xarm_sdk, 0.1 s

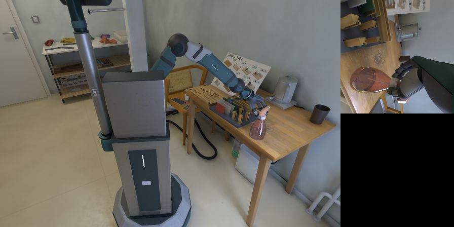R 10 -643 892, -49 -36 -79, 59 -81 0, 31, tips 15 22 124, 23 63 123, 6 75 126. Base. Camera -799 -105 1475, 83 -4 -56, -6 -100 -2
arm.set_servo_cartesian([10.3, -642.5, 892.2, -179.9, 37.7, 36.3])
arm.set_gripper_position(276)
arm.move_thumb(15.4, 22.4, 124.0)
arm.move_index(23.1, 62.6, 123.3)
arm.move_middle(6.3, 74.6, 126.0)
base.move(0.0, 0.0, 0.0)

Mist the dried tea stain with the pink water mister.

arm.set_servo_cartesian([10.2, -642.9, 917.8, -179.9, 37.9, 36.2])
arm.set_gripper_position(144)
arm.move_thumb(15.0, 44.4, 118.0)
arm.move_index(22.5, 59.3, 122.1)
arm.move_middle(5.8, 54.7, 119.1)
